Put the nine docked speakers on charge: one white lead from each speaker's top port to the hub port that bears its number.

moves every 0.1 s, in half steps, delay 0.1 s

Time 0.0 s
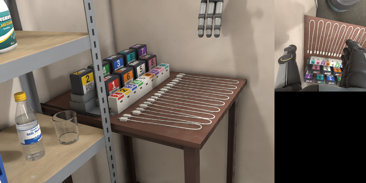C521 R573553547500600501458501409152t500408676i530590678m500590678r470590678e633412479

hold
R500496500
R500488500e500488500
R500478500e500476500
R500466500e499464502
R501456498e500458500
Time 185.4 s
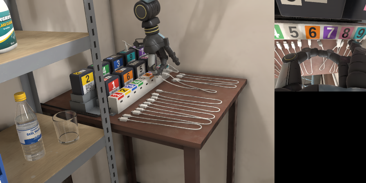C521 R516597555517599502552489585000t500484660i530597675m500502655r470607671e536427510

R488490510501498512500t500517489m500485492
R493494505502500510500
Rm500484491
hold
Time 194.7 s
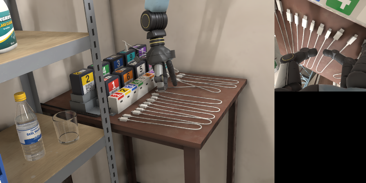C521 R518606521505595470526528593015t500479658i530627654m500518660r470625657e547431521

R523502494496518500500i500497503
R513502496496512500500i500496504
R508502497i500495505
R504498497i500494505
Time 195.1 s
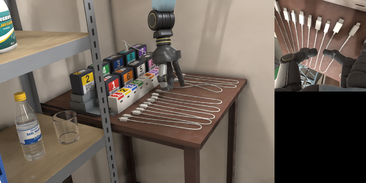C521 R522606520502595470534528590015t500479658i530627654m500518660r470625657e549430522

R503490499i500494506
R504480502500502500500i500495504
R505472507505502498500i500496503
R508472511515500496500i500501499
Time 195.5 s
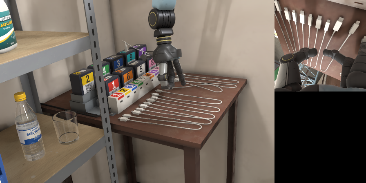C521 R523603520502595470535527590015t500479658i530622660m500518660r470625657e549426521

R510480512528500494500i500503497
R511490514537500494500i500504497
R511492514539500493500
R512494517539500493500
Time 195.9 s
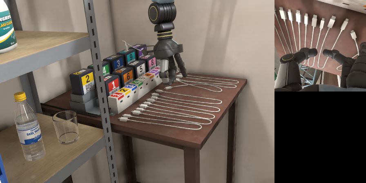C521 R525600523505599489536509593015t500479658i530625657m500518660r470625657e537419508

R513496520540500491500
R515496523542498496500
R518496527543496499500
R523494534540496504500
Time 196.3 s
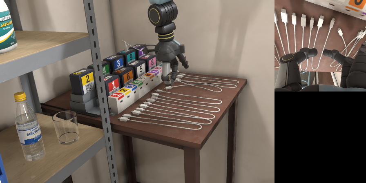C521 R527599528508598515536483592015t500479658i530625657m500518660r470625657e521419489

R524496537537496507500e444530428
R528494543530496515500e478526478
R531494549522494527500e516516535
R533496550511496532500e554504585
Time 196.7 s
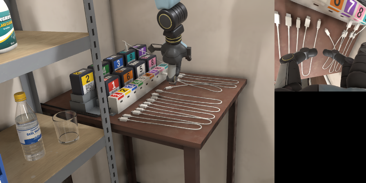C521 R532598536500593537536465587015t500479658i530625657m500518660r470625657e517423485

R528502538499498533500e578498608
R519502529491500531500e593494613
R514508525486500533500e600502612
R514516525486500533500e601514606
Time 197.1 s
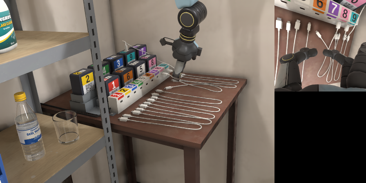C521 R536598543480591536541474587015t500479658i530625657m500518660r470625657e533423506

R509528518489500526500e589528591
R500536509493500514500
R496530503496500507500
hold
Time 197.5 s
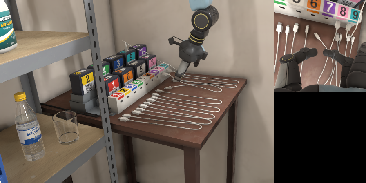C521 R537603546467589531544486589015t500479658i530625657m500518660r470625657e544427517

hold
hold
hold
hold
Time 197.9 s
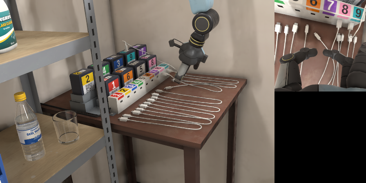C521 R537604546466589530544487589015t500479658i530625657m500518660r470625657e545429519

R486510506500504500500t500497500m500504500
R469522513500508500500t500493500m500507500
R454532520500512500500
R454534522500512500500
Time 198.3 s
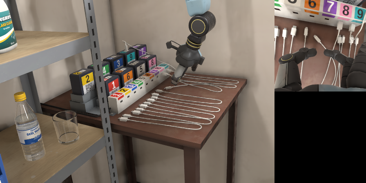C521 R532608549467589531549487586025t500475658i530625657m500523660r470625657e543432518

R465532516
R479528510
R491524504
R496518503
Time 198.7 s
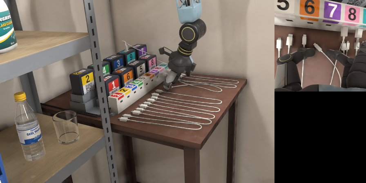C521 R527614551468589532551487585029t500473658i530625657m500525660r470625657e540438517

R499510502
hold
hold
hold
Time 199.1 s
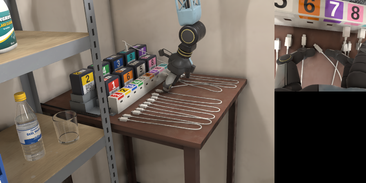C521 R526615551468589532551488585029t500473657i530625657m500525660r470625657e541439518

Rt500499501
Rt500499502
Ri500499500
hold
R500504500
hold
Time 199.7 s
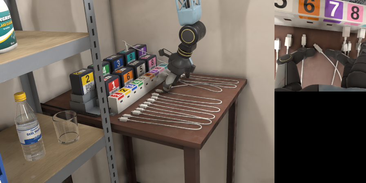C521 R526615551468589532551488585029t500473658i530624657m500525660r470625657e541439518

hold
Rt500503501m500497500
Rt500505500m500495500
hold
Rm500495500
Rt500503500m500495500
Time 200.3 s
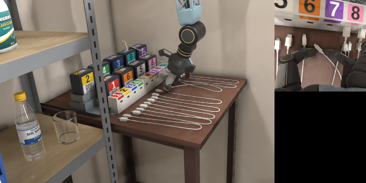C521 R526615551468589532551488585021t500476657i530624656m500521660r470625657e541439518

Rm500495500
Rt500503500m500495500
Rt500504500m500495500
Rm500495500
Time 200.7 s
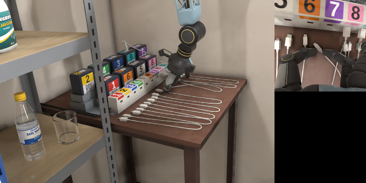C521 R526615551468589532551488585015t500478657i530624656m500516660r470625657e541439518

Rt500504500m500495500
Rt500504501m500495500
Rt500504501m500495500
Rt500502500i500500501m500496498r500499501
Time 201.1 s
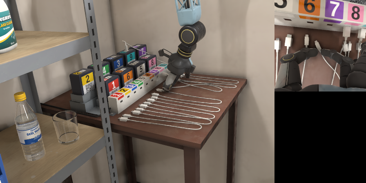C521 R526615551468589532551488585007t500481658i530624656m500511661r470625657e540439518

Rt500505497i500498503m500490494r500494505
Rt500509495i500493506m500485491r500493506
Ri500493506m500485491r500492506
Ri500493506r500492506
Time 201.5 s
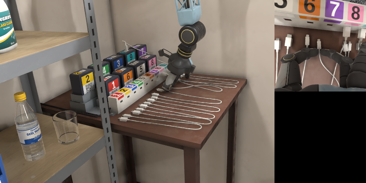C521 R526615551468589532551487585005t500482658i530623658m500510661r470621660e540439518

Ri500492506r500492506
Rr500492505
Ri500492506m500485491r500492505
Rt500509495i500492506r500492505
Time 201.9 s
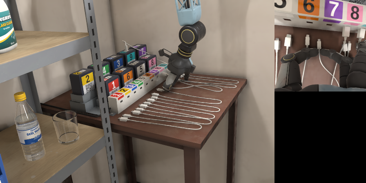C521 R527615552468589533552487585004t500482658i530619662m500510661r470611667e540439517

Rr500492505
hold
Ri500492506r500492505
R498502499
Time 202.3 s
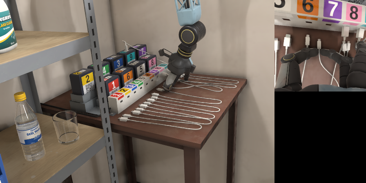C521 R527615552469589533552486585004t500482658i530617663m500510661r470609668e540439517

R498498504
R499496515497492501500t500510495i500492506r500492505
R498496526497486501500i500492505r500492505
R498502530499484502500i500492505r500492505e535504529
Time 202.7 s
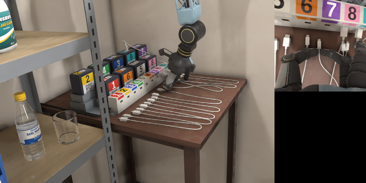C521 R527614554469589533550486586004t500482659i530614666m500510661r470605671e542438519

R498508521i500492505m500485491r500493503e527508522
R494510513497492501500i500492505r500495502e519510516
Re522506518
Ri500492505r500493503
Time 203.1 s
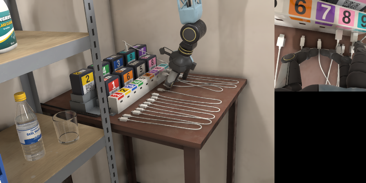C521 R528614557468589533547485587004t500482659i530610668m500509661r470601673e542439519

R492508503
hold
R499502502500500500500i500492505
hold
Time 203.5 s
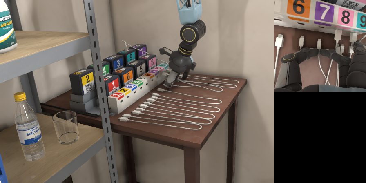C521 R528614558468589534548484586004t500482659i530608669m500509661r470599674e540439518

R496502498
hold
R498502499
hold
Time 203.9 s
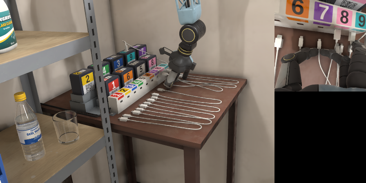C521 R528614558469588535549483586004t500482659i530605672m500509661r470597675e540439517

hold
R500500500500500500500
hold
hold
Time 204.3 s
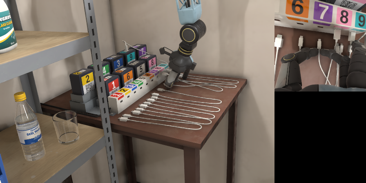C521 R528614558469588536549483585004t500482659i530605672m500509661r470597675e540439517

hold
R500500500500500500500
R500500500
hold
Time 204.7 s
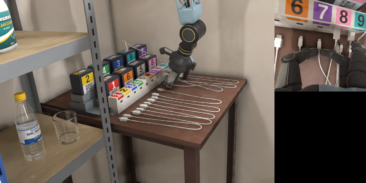C521 R528614558470588536550482585004t500482659i530604673m500509661r470596675e539439516

hold
hold
Ri500499500m500487492r500501500
Rt500505496i500508495m500495495r500506497
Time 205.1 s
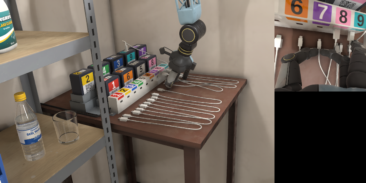C521 R528614558470588536550482585004t500482659i530603673m500509661r470596675e539439517

Rt500499498i500516489m500505498r500517491
Rt500497499m500510499r500517490
Rt500496500i500515488m500510501r500521486
Ri500514488r500515489
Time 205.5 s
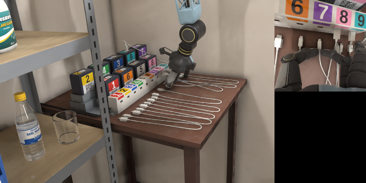C521 R528614558470588536549482585011t500481658i530617664m500515659r470611667e539439517

Rt500498500i500507493m500503501r500511491
Ri500502498
Rr500501499
Rr500503497
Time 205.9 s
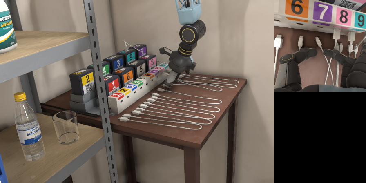C521 R528614558470588536549482585017t500479658i530625656m500519660r470623659e540439517

hold
hold
R481508506495496502500t500497500m500502500
R465516512491492504500
R469518513m500502500
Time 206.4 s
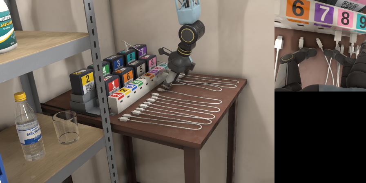C521 R526615558468589534548484586019t500478657i530625656m500520660r470622659e541439518

R483516507
R487514503t500496503m500502500r500502498
R489512504500498500500t500495505r500502498
Rt500494506r500503498
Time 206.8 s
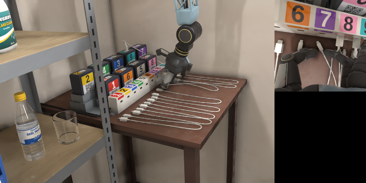C521 R524616559467589531547487587019t500480654i530625656m500522660r470623658e544440521

Rt500493507i500499501r500503497
Rt500493507r500503497
Rt500492508m500501501r500501499
Rt500491508r500499501
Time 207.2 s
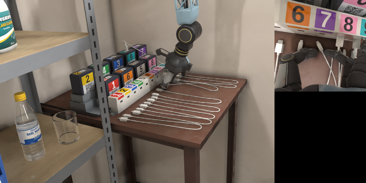C521 R524616559467589531547487588019t500480654i530625657m500522660r470626656e545440521

Rt500490509r500499501
R492514503t500489509m500500501
hold
R495508502t500488510
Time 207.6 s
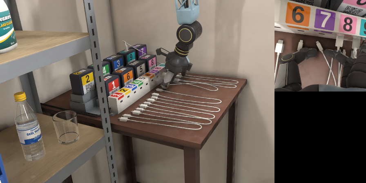C521 R524615559467589531546487588020t500479655i530624657m500522660r470625657e546440522

R496498500t500487509
R496496498t500487509
R497500496
hold
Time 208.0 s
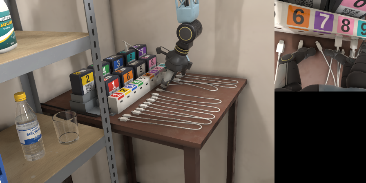C521 R524614559466589531547487588025t500474661i530624657m500522661r470625657e546439522

Rt500492503
Rt500493503
Rt500494502
Rt500495501m500500499
Rt500496501
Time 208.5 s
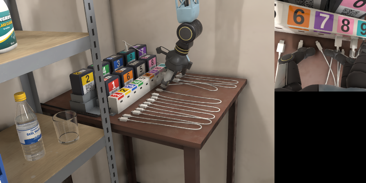C521 R524614559466589531547487588026t500473661i530624657m500522661r470625657e546438522

Rt500497500
hold
R499502497t500501499m500499500
R501496498t500502498
R501490498t500505497i500497502m500495498r500497503
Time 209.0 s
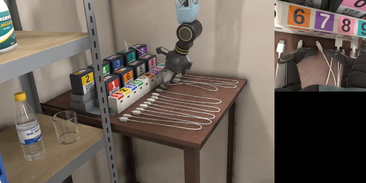C521 R524614559467589531547487588026t500472660i530624657m500522660r470625657e546439522

R504484497t500508496i500493506m500490496r500493506
R504482497t500510496i500492506m500487494r500493506
Rt500501500i500503498m500502501r500502498
R501496498t500499502
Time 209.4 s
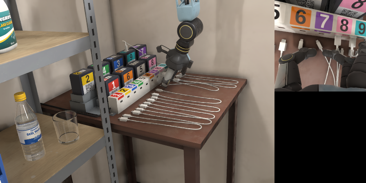C521 R525612559466589531546487588012t500479656i530619662m500514657r470620661e546436521

Rt500497502i500506495m500508504
Rm500504502
hold
Ri500503497m500502501
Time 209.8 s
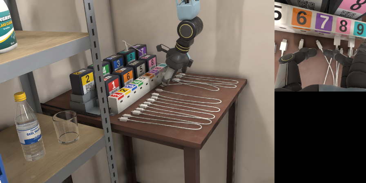C521 R525611558467589531546487588018t500478658i530623659m500519660r470624657e546436521

hold
hold
hold
R495510506500506500500t500497500i500504496m500504500
R487522512500512500500m500505500
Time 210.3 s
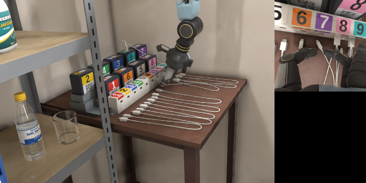C521 R525611559467589531546487588020t500478658i530622659m500521660r470624657e545436521

R488526510
R492520507500504500500i500503497e492522498
Re499514502
Rm500503502
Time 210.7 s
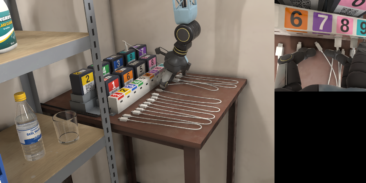C521 R523615560469589533551486585025t500475657i530622660m500523659r470624657e543440519

Ri500499501
Rt500499502
Ri500499500m500502502
Ri500500499
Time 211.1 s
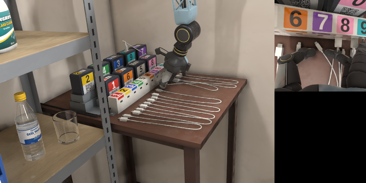C521 R523615560469589533552486585026t500475657i530621660m500524660r470624657e543440519

Rt500498502i500501498
Ri500506494m500501501
Rt500498502i500507493
R496508504i500508492
R492508507i500509490m500501501
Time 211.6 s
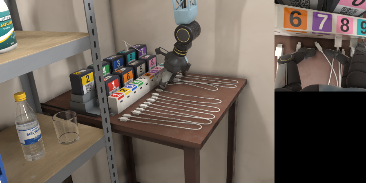C521 R523615560469589533552487585026t500475657i530620661m500524660r470624657e543440520

R491506509t500498503i500508493m500500501
Ri500506495
Ri500505495
Ri500501499
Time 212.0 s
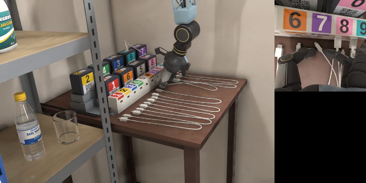C521 R523615560469589533552487584025t500475658i530626656m500523660r470624657e543440520

Ri500499501
Rt500500501i500498502m500499500
Rt500504501m500495500
Rt500504500
Rt500504500m500495500
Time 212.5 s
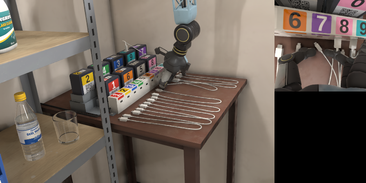C521 R523615561469589533552487584020t500477658i530625657m500520660r470624657e543440520

Rt500503500m500495500
Rt500503500
Rt500503500m500501500
Rt500503500m500501500
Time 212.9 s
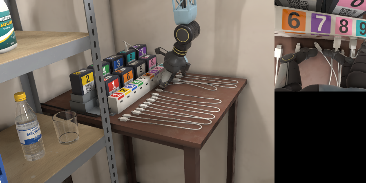C521 R523615561469589534552487584014t500480657i530625657m500517660r470624657e543440520

Rt500503500
Rt500503501m500501501
Rt500503501
Rt500503501m500501501
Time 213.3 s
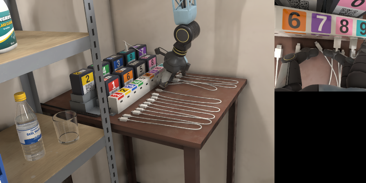C521 R523615561469589534552486584012t500484658i530625657m500519659r470624657e543440519

Rt500503500
Rt500503500
Rt500503500m500501501
Rt500503500
